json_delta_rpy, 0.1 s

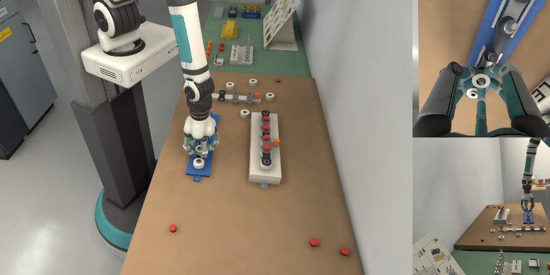R 410 -64 897, 0 0 -100, 99 -11 0, 30, tips 0 -23 146, 22 -7 146, 14 18 146, -13 19 146, -22 -7 146. Base. Camera 805 -648 1620, -39 61 -69, 85 53 0

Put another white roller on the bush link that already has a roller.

{"arm": {"position": {"x": 0.2, "y": -0.2, "z": -2.5}, "grip": 0.09}}
